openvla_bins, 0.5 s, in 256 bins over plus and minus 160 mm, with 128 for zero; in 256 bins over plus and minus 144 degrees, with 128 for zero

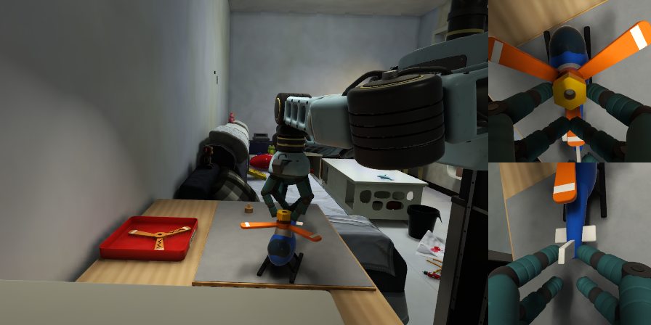R 137 123 804, 4 88 -47, -92 21 33, 13, tips 19 -15 131, 19 15 131, -19 15 131, -19 -15 131. L 95 106 663, -3 98 18, -90 -11 43, 28, tips 18 22 130, 19 -22 131, -19 -6 126, -19 7 126. Base. Camera 1114, 3 -98 -18

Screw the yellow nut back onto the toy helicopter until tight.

128 128 128 128 128 128 30 128 128 128 128 128 128 128 128 128 128 128 128 133 131 115 127 179 137 30 128 128 128 128 128 128 128 128 128 128 128 128 128 128 128
